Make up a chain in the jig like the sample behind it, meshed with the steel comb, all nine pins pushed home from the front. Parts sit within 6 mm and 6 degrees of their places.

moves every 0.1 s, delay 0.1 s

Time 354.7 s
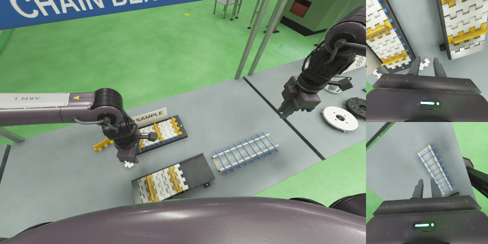C555 R591606331500600500491500400019e622527266 L454641303500600497496497400034e390543283

hold
hold
L498499500500498500516
L494499501500494500500
L487501505501485500500
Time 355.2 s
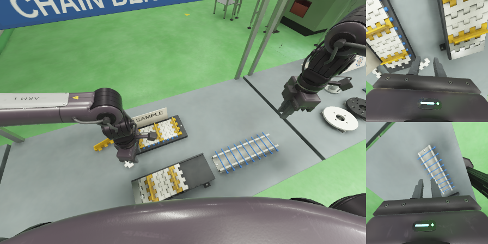C555 R591606331500600500491500400019e622527266 L453641304500600497498497400034e390543283

L480504508501477500500
L474511511501470500500
L471519513502466500500
L472524512502468500500e492510490
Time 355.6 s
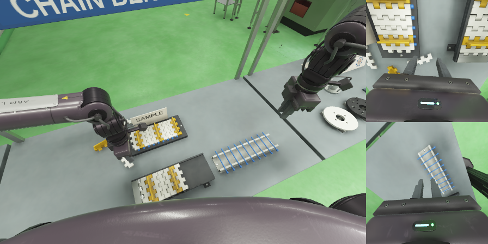C555 R591606331500600500491500400019e622527266 L444644308500600498536498407050e385546278

L476525510501474501500
L485518506501483501500
L493509502501491500500
L497503501
